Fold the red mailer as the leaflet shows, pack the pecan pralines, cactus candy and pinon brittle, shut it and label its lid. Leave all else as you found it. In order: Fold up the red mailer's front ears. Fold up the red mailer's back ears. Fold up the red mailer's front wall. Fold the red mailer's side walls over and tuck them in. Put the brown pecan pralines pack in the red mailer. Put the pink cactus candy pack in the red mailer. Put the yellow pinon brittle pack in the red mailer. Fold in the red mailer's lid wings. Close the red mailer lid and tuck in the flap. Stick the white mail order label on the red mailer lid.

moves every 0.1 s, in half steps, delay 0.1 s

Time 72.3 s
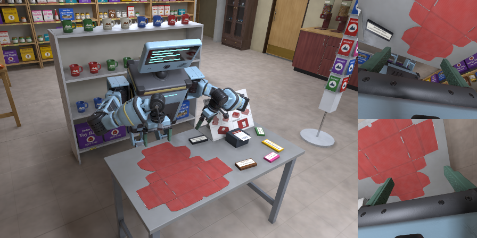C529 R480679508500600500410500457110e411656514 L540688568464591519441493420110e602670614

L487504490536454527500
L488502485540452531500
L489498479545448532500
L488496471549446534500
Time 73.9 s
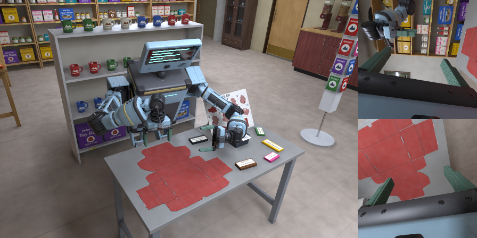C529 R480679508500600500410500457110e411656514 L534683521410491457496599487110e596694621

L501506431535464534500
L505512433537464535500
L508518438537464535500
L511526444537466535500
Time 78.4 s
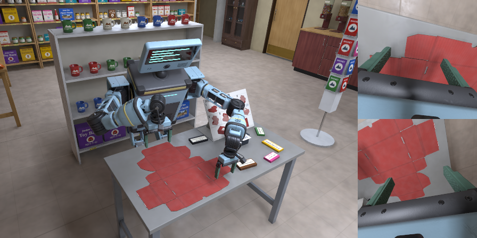C529 R481683506500600501410501456101e411655514 L572740525491599494417490445110e593674602

R530612437503494494464e514534500
R532608437501492494500e525544503 L502494498
R532616439501492494500e533552504
R532612439501492494500e543558506 L500500500500500500460
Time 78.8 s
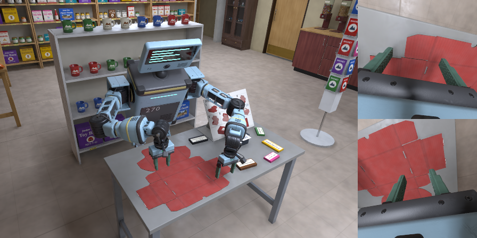C529 R488710490504600504413505451050e416663515 L572740525491599494417490445088e593673602

R530610439501494496500 L500500500500500500470
R530606441501494494500
R529602446501494494500
R519570465499496496500
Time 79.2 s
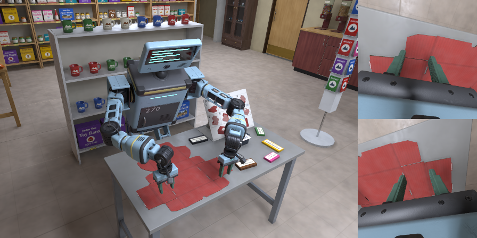C529 R495734477508600506416510447050e429675518 L572740524491599494417490445050e593673602

R508526487
R502502498
hold
hold
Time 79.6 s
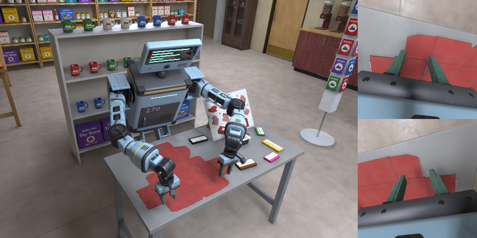C529 R496740474509599506417511446050e432676518 L572740524491599494417490445050e593673602

hold
R506540501 L509540507
R512576502 L516574512
R512568502 L513566510
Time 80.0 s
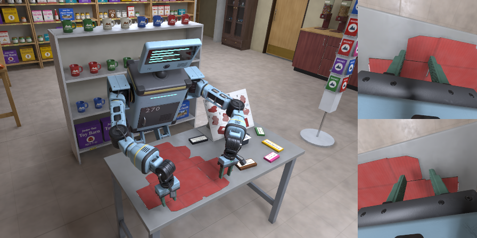C529 R497746475509599506417511446050e433677519 L574746526491599495417490445050e593675603

R508534499 L507532505
R502516500 L502512502
hold
hold
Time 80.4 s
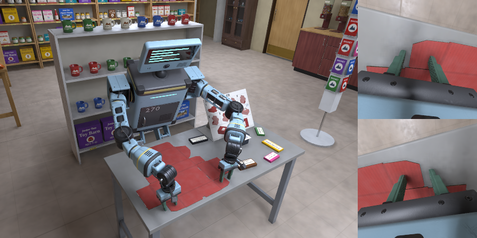C529 R498751475508600505417509446050e438681521 L575751526492599494417490446050e592679603

R513510508 L489510493
R524506515 L478506487
R528502516 L474502485
R520500513 L482498488
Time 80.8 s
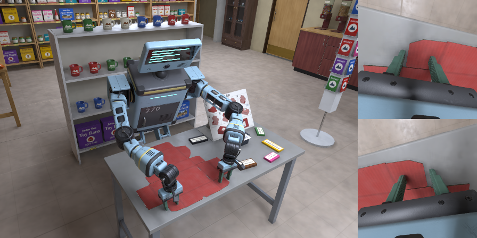C529 R501751476507600505417509446051e439681522 L572751525493600495417491445051e591679601

R511492509 L489490493
R511482509 L489480493
R513470508505498493500e493482493 L487470492495500507500
R518464512507498489500 L483464490493500509500e509484505
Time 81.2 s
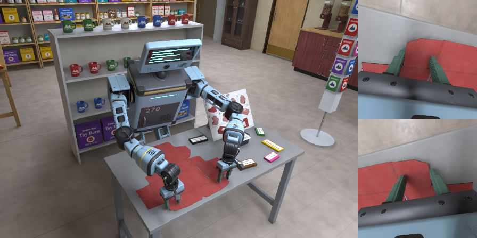C529 R501749477508600505417509446052e439681521 L572749524492600495417491445053e591678601

R522460515508500487500 L478460489490500513500e511486507
R525458519512500482500 L476458485488502518500e512490513
R529458522515498478500 L471458482485502522500
R534462526517498476500 L465460479483500524500
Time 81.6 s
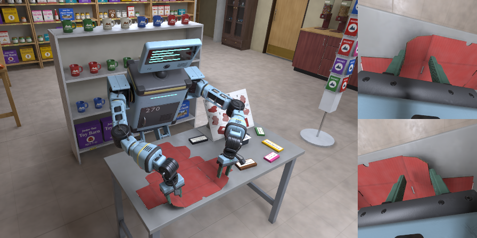C529 R504740478517598510418520447052e435677519 L569740523483598489418480446052e594675603

R540470529517498478500 L460468475485500522500
R545478532516498482500 L456478472489502520500
R551490537512500484500 L449488467490502515500
R554504539509500489500 L445502465493500511500
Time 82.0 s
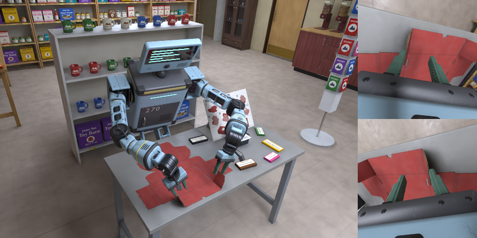C529 R512732483530593519422536449050e435676519 L561732518470593480422464449050e594675604

R551526537507500493500 L447524467495500509500
R547544532505500493500 L454542470497500508500
R536560525505500493500 L465558477497500508500e475526481
R531546520505500491500 L471546478495500507500
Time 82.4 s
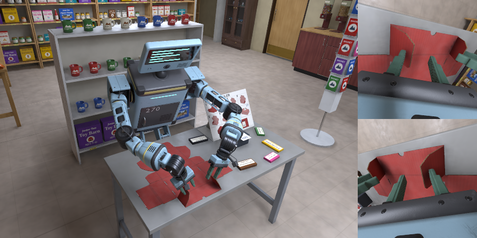C529 R523739491536590523425543450050e442681523 L550738510464590476425457450050e587680598

R520546515505500493500 L480548487495500505500
R515542510503500496500 L487542490497500504500
R507528505502500498500 L493526495
R500504500 L500502500
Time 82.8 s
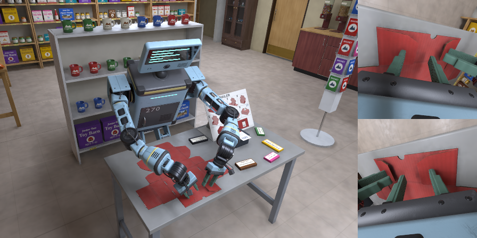C529 R526746493539589526426546452050e445685525 L547746508461589475426453451051e584684597

R491474493498500502500 L511472507502500498500
R476442483495500507500e469468476 L526440517503500494500
R449436465493500509500e458460471 L549436534507500489500
R430454461492500513500e452470474 L560456552510500487500
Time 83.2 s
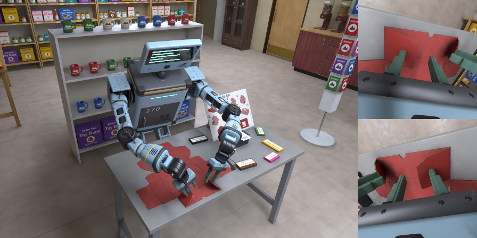C529 R523738490536590523425543450050e442682523 L551738510464590476425457450050e587681598

R428478492492500513500e430490477 L531480564509500489500
R436494533493500509500e413504482 L492494574507500491500
R433504555495500509500 L473504582507500491500
R427508558493500511500 L472508589509500491500
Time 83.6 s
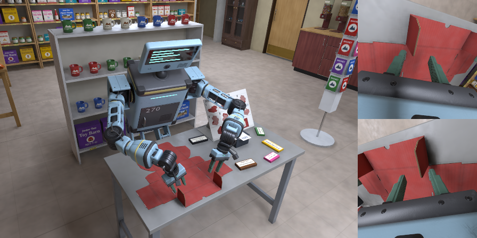C529 R507734492528594518421533448050e427679518 L555734525473594481421467448050e596676607

R423514557493500511500 L474514592509500491500e526494543
R422518553493500511500 L478520592509500489500e524494543
R422520551493500511500 L480520591509502489500e519498540
R422520551494498513500 L480520593509502491500e515502538
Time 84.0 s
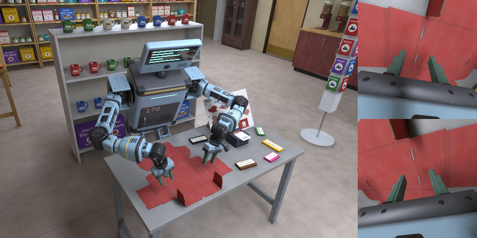C529 R491737505520597512419524447050e408680518 L550737546481597486419476446050e602675617

R422522551494498513500 L480522593509500491500e513504537
R422522549493500511500 L480522591509500489500e510504531
R433538543495500511500 L482536577507500491500
R452556533495500509500 L488556558507500493500
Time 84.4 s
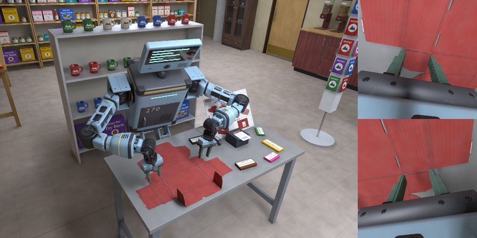C529 R472743517511599507417513445050e391681522 L546743568489599492417487445050e605677626

R474558520 L492558531
R491540505 L497542508
R498522498 L500522500
hold
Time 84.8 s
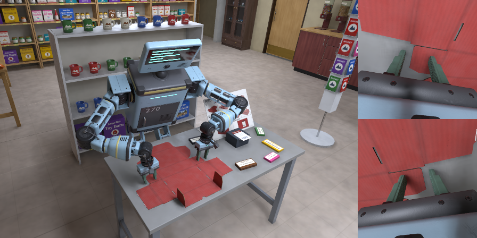C529 R469751520509599505417510445050e389684524 L545751572491599494417489445050e605681627

hold
R511510509 L489508491
R522506515 L478504485
R524504517 L476502483
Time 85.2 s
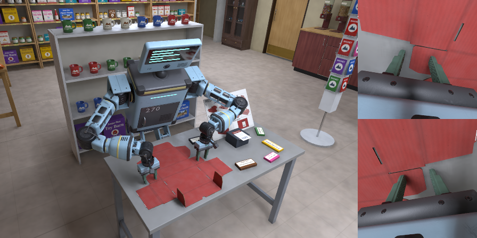C529 R469751520507600504417508445052e390685524 L544751571493600495417491445052e604681626

R518500512 L484498488
R513492508e503492496 L493490493
R511482507 L493480493
R513470508503500494500 L489470491495500505500
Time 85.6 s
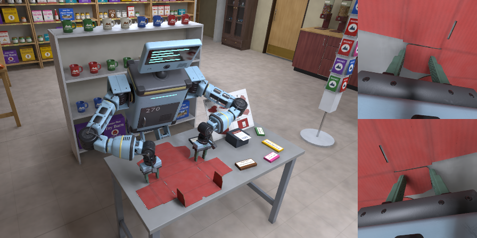C529 R472750522507600505417509445052e392685523 L542750570492600495417491445052e603682623

R515466510507500489500 L487464490493500509500e506482503
R520462513510498485500 L482460486490502513500e509482509
R524458517512498482500 L478458485486502518500e510486517
R529458520515498478500 L473458481485500522500
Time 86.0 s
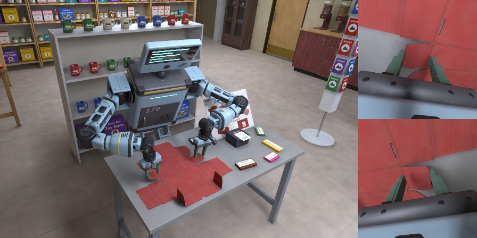C529 R473742523513599508417516446053e390682522 L540742569487599491418484445053e604678624

R533462524517500476500 L469460478483500524500
R538470527517500478500 L462468475485502522500
R545476532515498480500 L458476471487502520500
R551488537512498484500 L449488467490500517500
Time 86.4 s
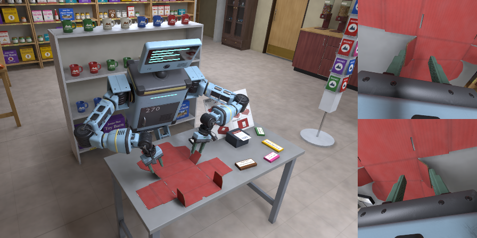C529 R480732528529594518421534448051e389681523 L533732564471594481422466448051e606677627

R556502539508500487500 L447500463492500513500
R553524537507500491500 L447522465495500509500
R549544534507500493500 L453542468497500506500e475530463
R538562525507500493500 L464560475497500508500
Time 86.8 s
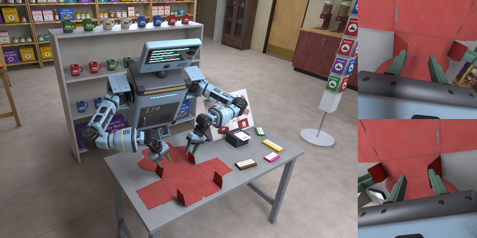C529 R490733534534592522423540450050e394683522 L523733558466591478424460449050e602680620

R533548518505500491500e515526508 L473548477493500509500
R522548515503500494500 L478546487495500507500
R513542510503500494500 L485540490497500504500
R507526505 L493526495
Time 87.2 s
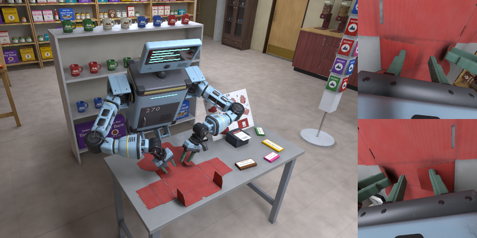C529 R496745538538589525426546451050e399690524 L517744554461589475426454451050e598687617

R500504500500500500500 L500504500
R491474493499500504500 L511472507502500498500
R476442483497500506500 L526440517503500494500
R451436464493500509500 L549438534507500489500e531448524
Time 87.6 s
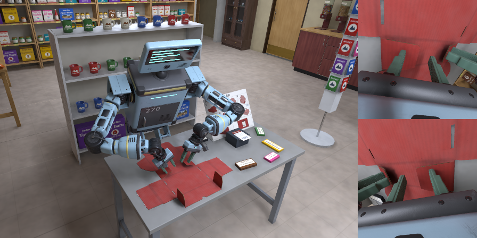C529 R495742537537589525425545451050e399691524 L518742554462589475426455451050e598688617

R436454456491500511500 L562456544509500489500e533450538
R456476472495500509500 L542478531507500493500
R485494490 L515494510
L502500500
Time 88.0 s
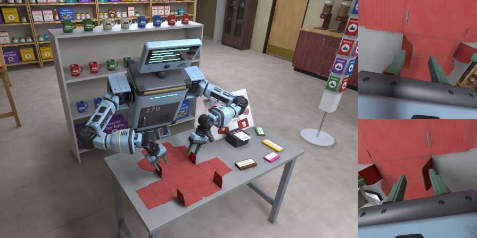C529 R485734531531593521422538449050e391683523 L528733561468593479423462449050e604678623

hold
hold
hold
hold
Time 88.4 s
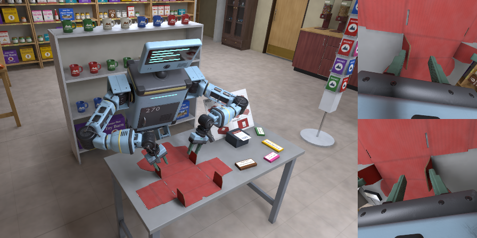C529 R485734531531593521422538449050e391683522 L528733561468593480423462449050e604678623

R519498461493500509500 L520502483505500491509
R539496428486496518500 L538504467510500485500
R548498439484478514500e584480479 L545506460512500482500
R550502465485460508500e579484485 L545506460512500482500
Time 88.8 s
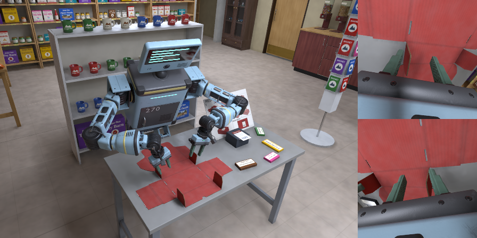C529 R492733520522596515424527441050e404680519 L535734555477596485420473447059e602676618

R552502485484448504500e575488490 L541506460512500484500
R554504495486442504540 L539506458513500488500
R554506493486440504540 L538508454513500490500
R551506489486440502540 L536508451513502494500
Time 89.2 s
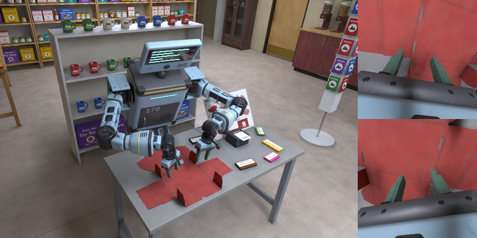C529 R502734517513598513450518415063e416679517 L543735547486599493418485445059e599675612

R548504479486440502540 L534510453516502496500
R545502472486440502500 L532510453515500494500
R542504466486440502500 L532510453513500494500e465490452
R541506462486440502500 L534510451513500494500
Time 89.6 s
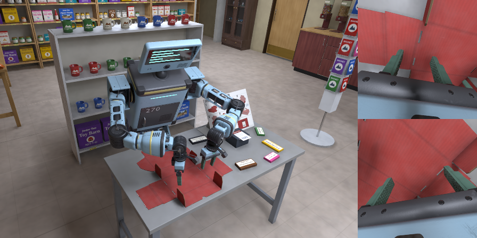C529 R512735512507599508494508401110e431676518 L550738536490599506417495445059e593674602

R543502458486440502500 L534510451510500497500
R543506460486440502500 L534512451504500497500
R543510460486442502500 L536508451
R539518458488450502500 L534508451
